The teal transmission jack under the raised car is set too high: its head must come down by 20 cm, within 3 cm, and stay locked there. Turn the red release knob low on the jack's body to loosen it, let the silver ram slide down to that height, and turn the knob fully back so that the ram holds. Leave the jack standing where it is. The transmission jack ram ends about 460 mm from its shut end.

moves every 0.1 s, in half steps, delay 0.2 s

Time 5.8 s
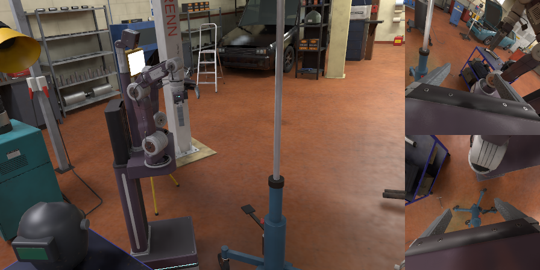C524 R464635592500600500489500599110e414599614 L471630682514533407407472476110e415597703

R500528500e500530500 L500530500e500532500
R500538500e500538500 L500538500e500538500
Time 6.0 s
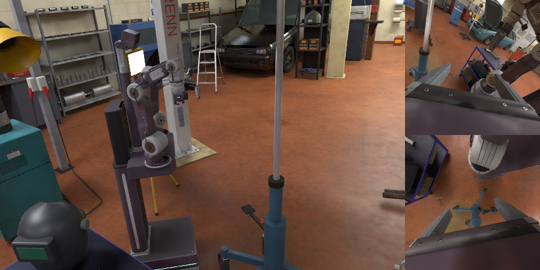C524 R464637592500600500489500599110e414599614 L471631682514533407407472476110e415598703

R500548500e497542501 L500546500e500542500
R500556500e495544502 L500554500e502544501
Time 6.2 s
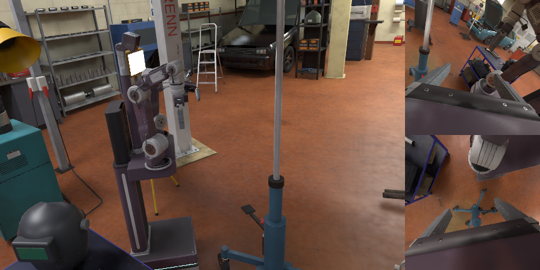C524 R464640592500600500489500599110e414602614 L471635682514533407407472476110e415601703

R502550501e497544501 L500550500e502544501
R502544501e500544500 L500546500e500544500
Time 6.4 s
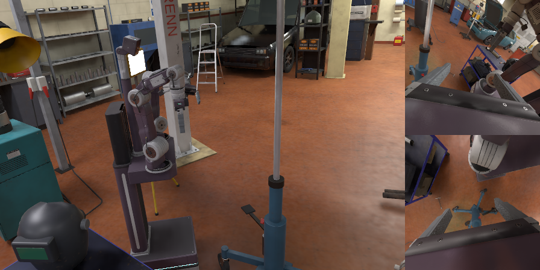C524 R464646592500600500489500599110e414607614 L471640682514533407407472476110e415605703

R501542498e500544500 L500544500e500544500
R501544498e500544500 L500544500e500544500
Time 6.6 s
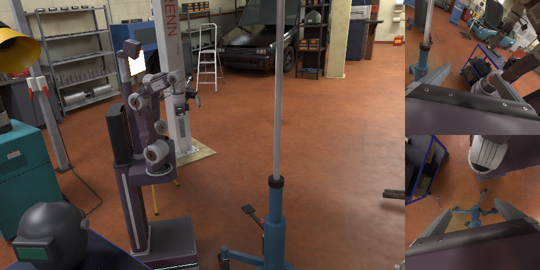C524 R464651592500600500489500599110e413611615 L471646682514533407407472476110e416610703

R500542500e500544500 L500540500e500544500
R500542500e500544500 L500542500e500544500
